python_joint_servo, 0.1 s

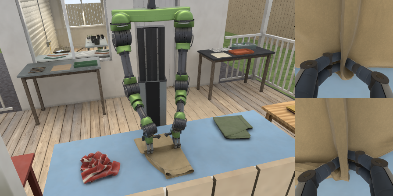R joints -20 16 53 6 -105 10, 449 -76 830, 6 1 -100, 98 17 6, 2, tips 0 -9 142, 12 10 144, -12 10 145. L joints -13 7 67 14 -107 23, 414 119 832, 6 1 -100, -98 -17 -6, 2, tips 0 8 143, 12 -11 145, -12 -10 145. Torso joints 820. Base. Camera 1624 -131 1857, -89 4 -45, 7 100 -4
right.servo_j([-0.350, 0.284, 0.933, 0.109, -1.839, 0.173])
right.gripper.move(0.002)
right.move_thumb(0.000, -0.009, 0.142)
right.move_index(0.012, 0.010, 0.144)
right.move_middle(-0.012, 0.010, 0.145)
left.servo_j([-0.233, 0.115, 1.169, 0.247, -1.867, 0.403])
left.gripper.move(0.002)
left.move_thumb(0.000, 0.008, 0.143)
left.move_index(0.012, -0.011, 0.145)
left.move_middle(-0.012, -0.010, 0.145)
torso.move(0.820)
base.move(0.000, 0.000, 0.000)

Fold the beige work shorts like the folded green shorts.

right.servo_j([-0.354, 0.220, 1.071, 0.105, -1.862, 0.183])
right.gripper.move(0.000)
right.move_thumb(0.000, 0.008, 0.132)
right.move_index(0.012, -0.004, 0.138)
right.move_middle(-0.012, -0.006, 0.138)
left.servo_j([-0.245, 0.067, 1.273, 0.233, -1.875, 0.425])
left.gripper.move(0.000)
left.move_thumb(0.000, -0.010, 0.132)
left.move_index(0.012, 0.006, 0.137)
left.move_middle(-0.012, 0.005, 0.138)
base.move(0.000, 0.000, -0.001)
